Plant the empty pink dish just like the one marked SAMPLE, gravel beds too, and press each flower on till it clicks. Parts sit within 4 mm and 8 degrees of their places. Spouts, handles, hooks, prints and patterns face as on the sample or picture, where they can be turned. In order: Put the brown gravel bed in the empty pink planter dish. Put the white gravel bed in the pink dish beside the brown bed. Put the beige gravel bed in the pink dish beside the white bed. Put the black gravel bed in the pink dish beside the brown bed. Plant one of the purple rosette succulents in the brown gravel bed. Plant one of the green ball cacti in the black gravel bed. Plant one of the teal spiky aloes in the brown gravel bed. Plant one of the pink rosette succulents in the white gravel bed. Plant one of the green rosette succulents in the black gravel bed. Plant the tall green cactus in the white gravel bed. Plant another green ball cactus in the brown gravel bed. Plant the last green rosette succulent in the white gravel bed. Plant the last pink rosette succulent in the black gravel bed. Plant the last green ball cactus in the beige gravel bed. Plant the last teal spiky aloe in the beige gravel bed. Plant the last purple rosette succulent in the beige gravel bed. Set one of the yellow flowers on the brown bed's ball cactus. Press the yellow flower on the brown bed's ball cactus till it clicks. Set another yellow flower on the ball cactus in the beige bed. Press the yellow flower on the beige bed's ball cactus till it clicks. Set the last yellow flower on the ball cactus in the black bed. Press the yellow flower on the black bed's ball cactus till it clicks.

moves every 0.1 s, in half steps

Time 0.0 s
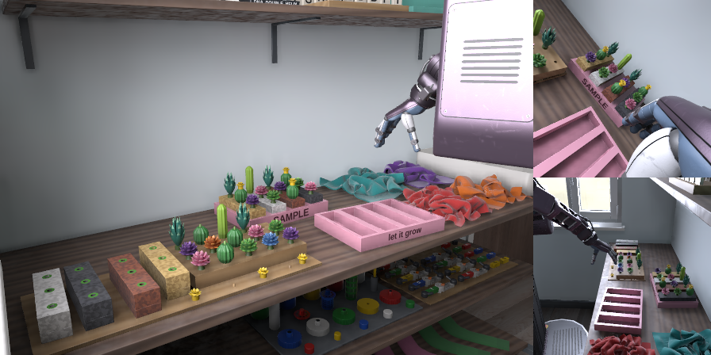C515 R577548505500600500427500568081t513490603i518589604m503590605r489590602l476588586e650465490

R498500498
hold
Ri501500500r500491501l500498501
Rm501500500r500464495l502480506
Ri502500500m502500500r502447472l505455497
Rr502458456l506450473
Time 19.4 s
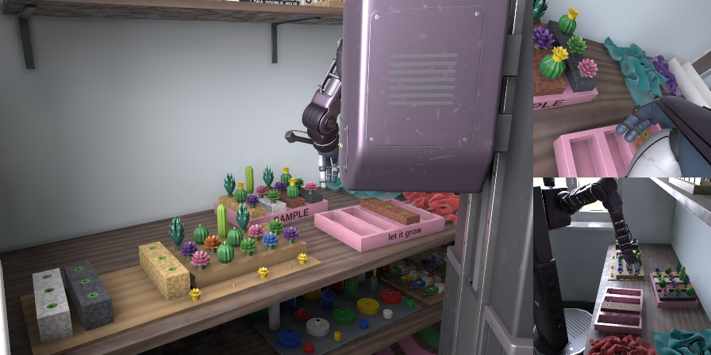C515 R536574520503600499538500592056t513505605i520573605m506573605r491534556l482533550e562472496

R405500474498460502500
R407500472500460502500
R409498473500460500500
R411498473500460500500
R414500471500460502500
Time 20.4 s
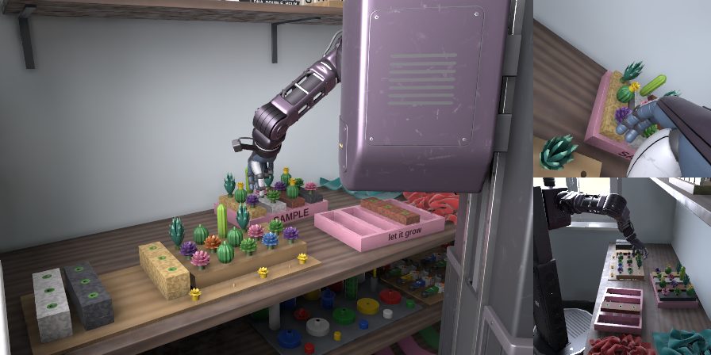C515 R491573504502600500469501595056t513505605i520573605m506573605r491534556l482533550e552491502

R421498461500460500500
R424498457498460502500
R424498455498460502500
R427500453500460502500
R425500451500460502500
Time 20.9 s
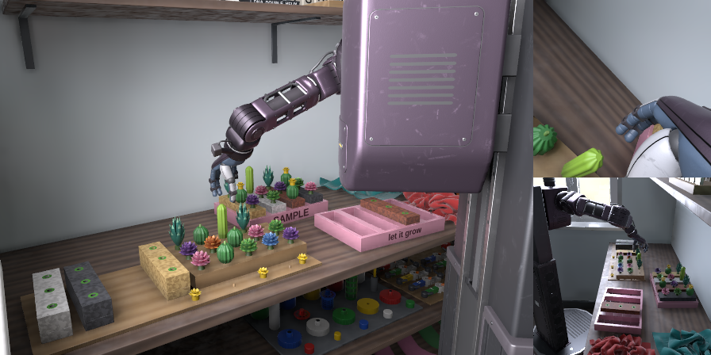C515 R472573494502600500438501578056t513505605i520573605m506573605r491534556l482533550e545504503

R427500449500460500500
R428498447500460500500
R430498446500460502500
R430498444500460502500e455536488
R431498440500460502500
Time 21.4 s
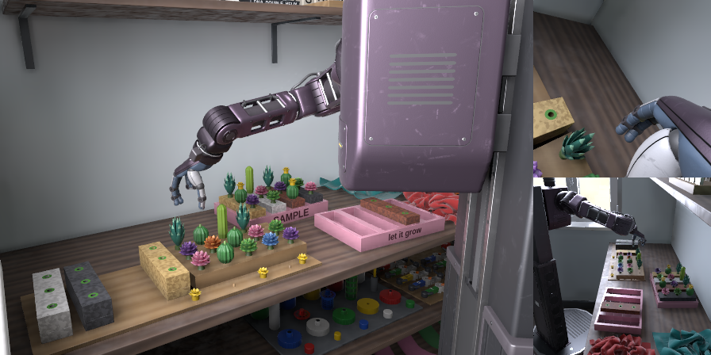C515 R454573480502600501414501551056t513505605i520573605m506573605r491534556l482533550e534517500

R431498438500460502500
R434500436500462500500
R434500432498462500500
R435498430498460502500
R435498430500460502500
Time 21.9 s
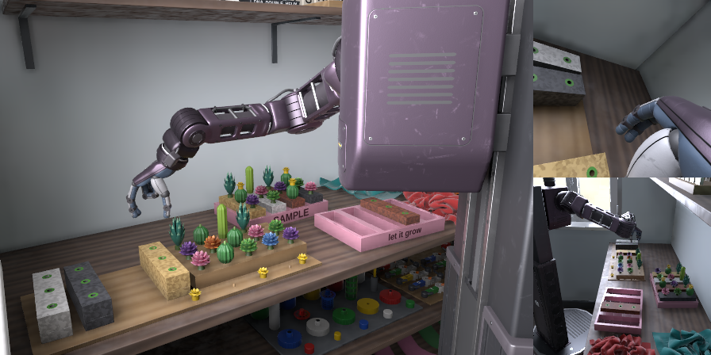C515 R436573463501600500402501518056t513505605i520573605m506573605r491534556l482533550e519525494

R431498426500460502500
R430498423500460502500
R428498421500460502500
R426500421500462502500
R423502416500462502500
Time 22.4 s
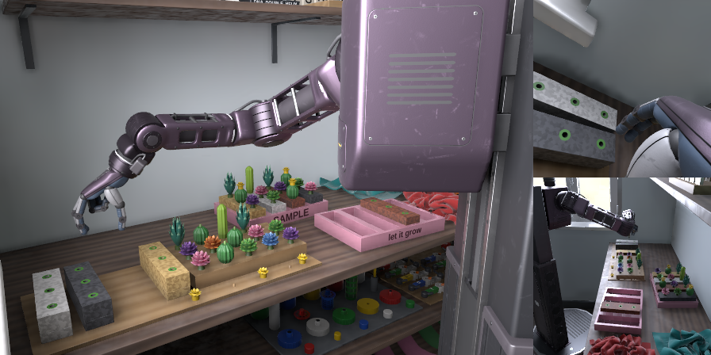C515 R418573443500600500401500483056t513505605i520573605m506573605r491534556l482533550e501530483

R423510414500462502500e422498434
R426520419500464500500
R435536428500468502500
R445552440500472502500
R466558462500478502500
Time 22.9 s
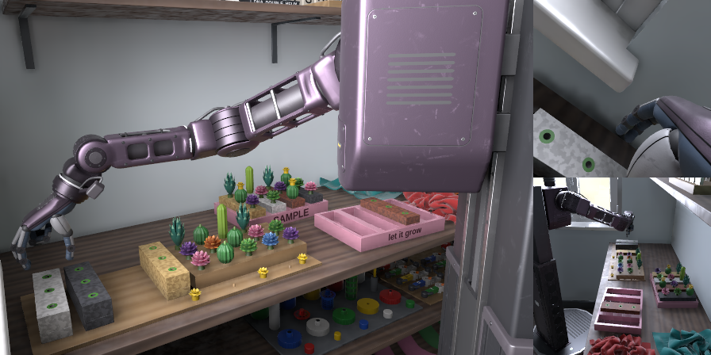C515 R400581425500600500411500455056t513505605i520573605m506573605r491534556l482533550e483531463

R483552481500484502500
R497534493
hold
hold
hold
hold
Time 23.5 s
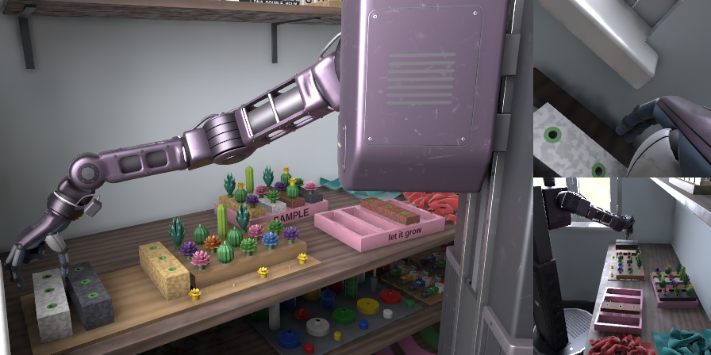C515 R399587424499600500413499451056t513505605i520573605m506573605r491534556l482533550e481533458

hold
R504498499
hold
hold
hold
R500514498
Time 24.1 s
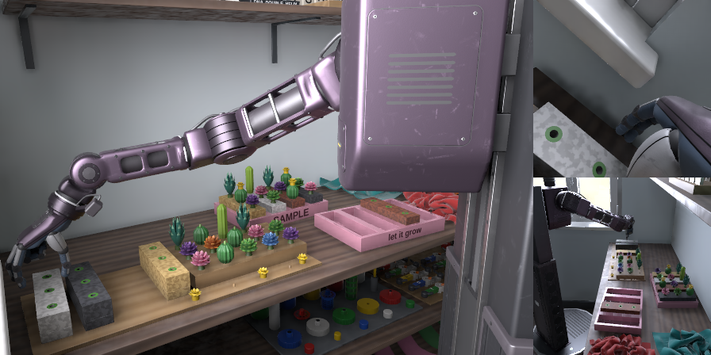C515 R400587424499600500413499451056t513505605i520573605m506573605r491534556l482533550e482534458

R500526498500498498500
R502532498
R502526498500500500500
R503522496
R499516496
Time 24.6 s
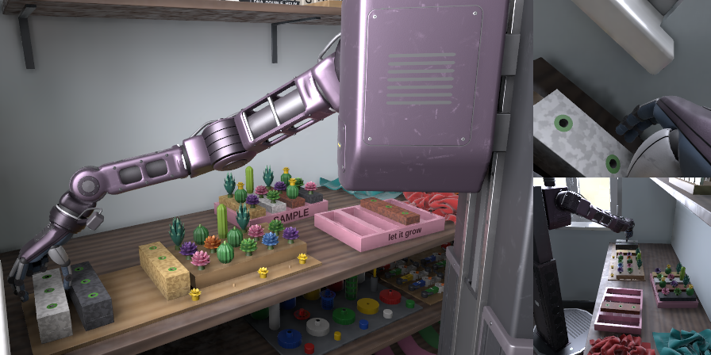C515 R400594424500600500413500451056t513505605i520573605m506573605r491534556l482533550e481536455

R499514496
R499510496t500501500
hold
R500500498
hold
hold
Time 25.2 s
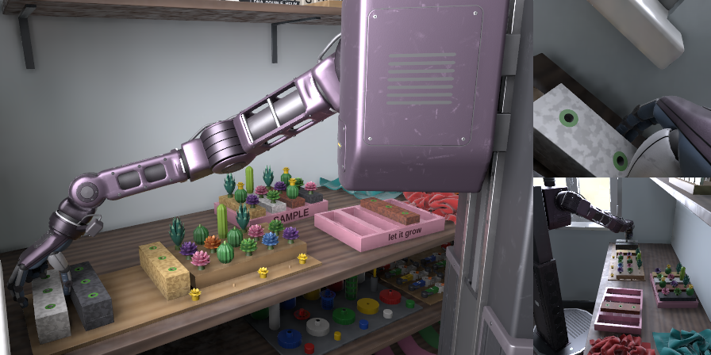C515 R399596424500600500413500451056t513505605i520573605m506573605r491534556l482533550e481537453

Rt500511500i500490500m500490500
Rt500507500i500497500m499496500r500500499
Rt501516499i499494500m499494499r500500497l500500498
Rt502525495i499492499m499491497
R500488498t502526495i499489499m500489497l501500498
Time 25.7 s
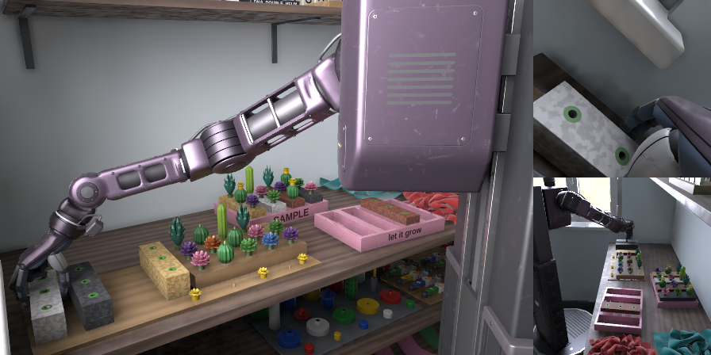C515 R399597424500600500413500451043t513512605i519568606m505568605r491534553l482533548e481537453

R500468498t502529492i499483497m500483496r500500498l501501498
R500440498i499482497m500482496r500500498
R502414498t501529492r500500498l500500498
R502398498r500500498l500500498
R504386499
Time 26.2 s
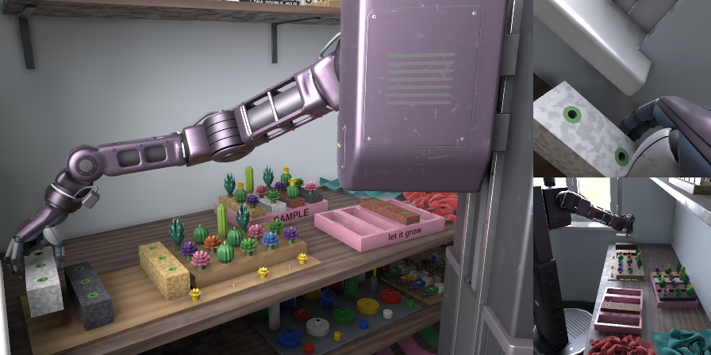C515 R399581424500600500413500451042t513512605i520567606m505567605r492534551l482533545e481531459

R517390507502500500500i499485497m500484496r500501498l500501498e505454545
R541400521t502528493i499486498m500485496r500501498e522458562
R567424536t502526494i499487498m499486496e544472576
R587448547t502525494i499488498m499487496r500501498l500501499
R599476553t501524495
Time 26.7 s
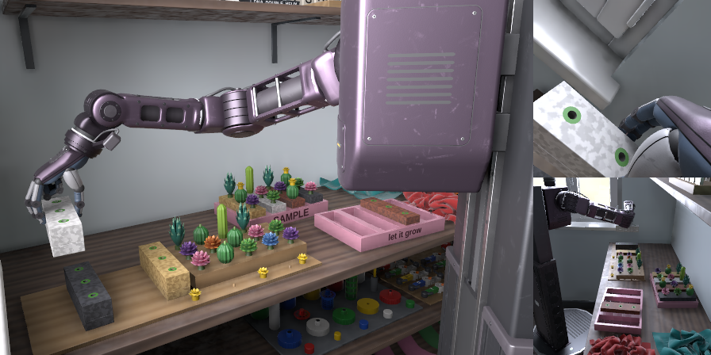C515 R411560431499600501413500451043t513512605i520567606m505567605r492535548l482534543e489523476

R600490555500500500500t501523495r500501499
R602500556
R602504558502500498500
R602508556t502527494i499487498
R600508555t502529492m500486496
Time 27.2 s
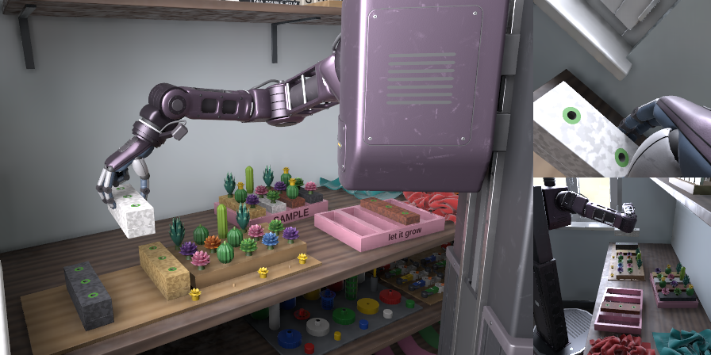C515 R436559446499600502413500451043t512511605i520566606m505567605r492536547l482535543e512520493

R602508556500500500500i499486497
R604506558
R604506558502500500500m499485496
R600506555
R600506555
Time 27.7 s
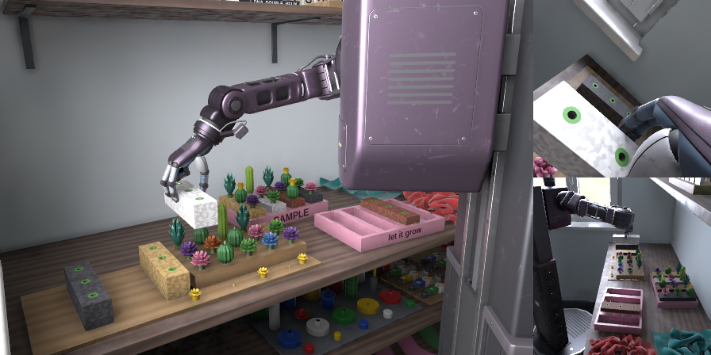C515 R462562461498600503413499451042t512512604i520566605m506567605r492536547l482535543e540505503

R598506555502502500500t502528493i498487498m499486496
R598506555t502527494
R598506555t502526494i499488498m500487497e575414478
R598506557e567426473
R598506557e570448469
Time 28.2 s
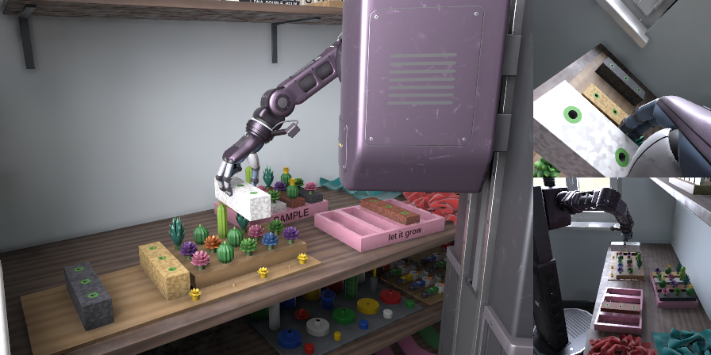C515 R487564476497600503412499452043t513512605i520566605m506567605r492536547l482535543e561482499

R598506559502500498500e585474465
R598506557502500500500
R600506555502500500500t502525494
R599506553
R599506553
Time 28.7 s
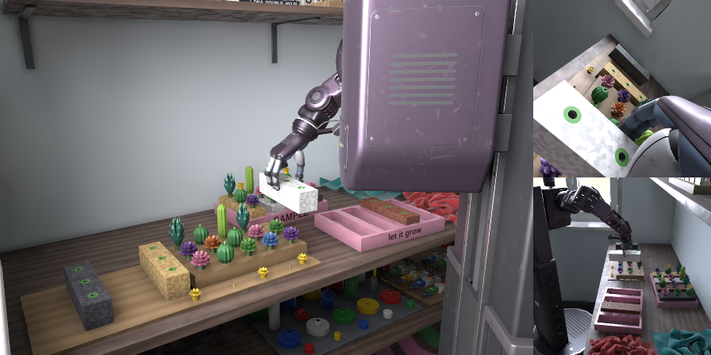C515 R513566492497600505412499453043t513512604i520566605m506567605r492536547l482535543e584482489

R599506553
R598508555502500500500
R596506557
R598506557
R596508557502500498500e524522478
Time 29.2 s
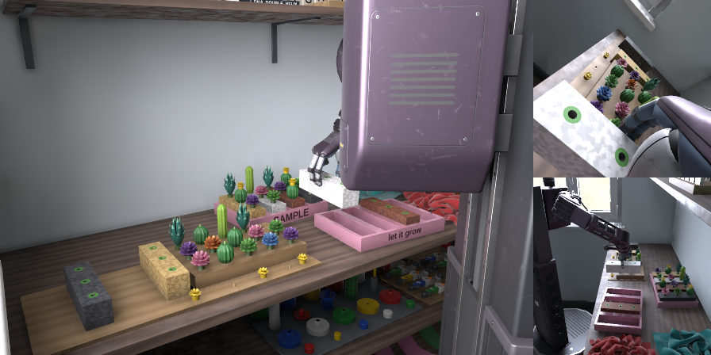C515 R539568506496600505412499453043t513512604i520566605m506567605r492536547l482535543e599489477

R594516556e512524490
R594524556
R587536551
R572550542502500498500
R550558531
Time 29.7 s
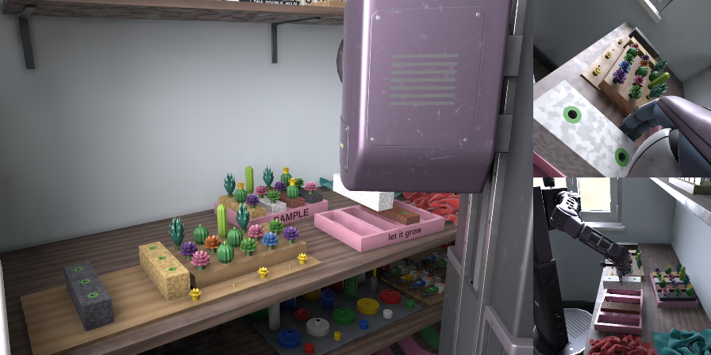C515 R562577520496600506412499453043t513512604i520566605m506567605r492536547l482535543e601499476

R528556517
R509540506
R502518500
hold
hold
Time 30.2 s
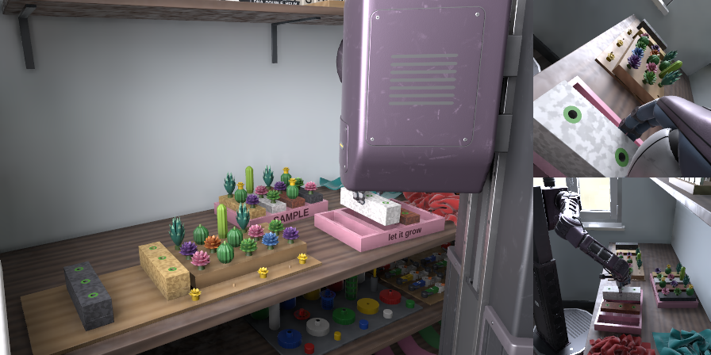C515 R566586523496600506412500453043t513512604i520566605m506567605r492536547l482535543e599507478

hold
R496496499
hold
R494496499
hold
R494496497
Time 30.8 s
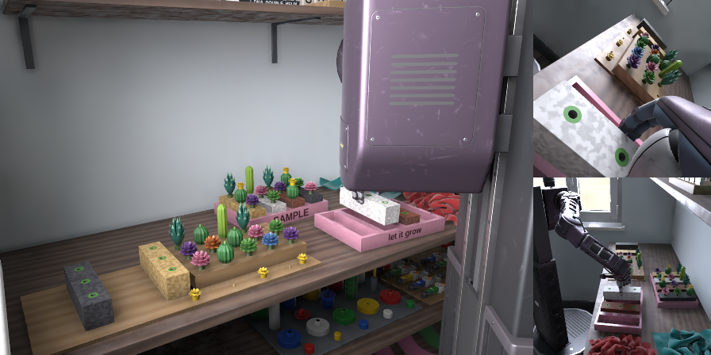C515 R565586523497600507412500453043t513512604i520566605m506567605r492536547l482535543e598507478

hold
hold
hold
R498498498502500502500
R502502500504502503500
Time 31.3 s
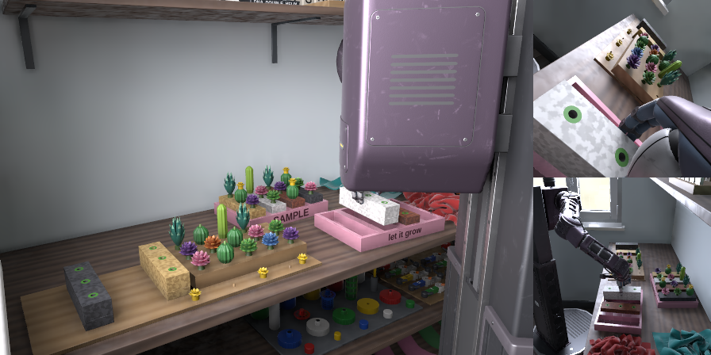C515 R565586523496600507412499453043t513512604i520566605m506567605r492536547l482535543e599507478

R504506501504502503500
R506506501503502505500
R504506499503502505500
R500508498
R498510498
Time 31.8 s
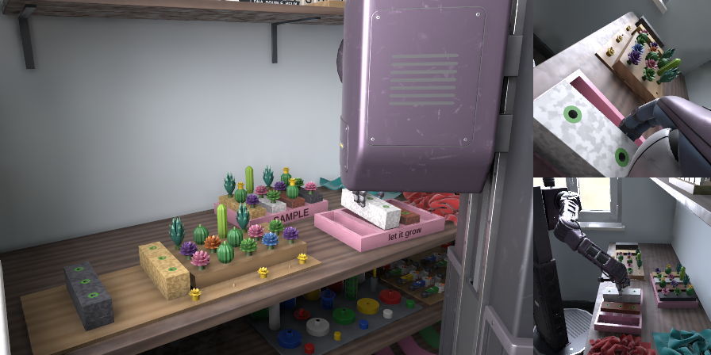C515 R567588523493599510411498455043t513512604i520566605m506567605r492536547l482535543e599510477

R499508496
R499506492
R499504492500500498500e497498504
R499506496498500498500e490498512
R498508498494500497500t503526494m499487496e486506514
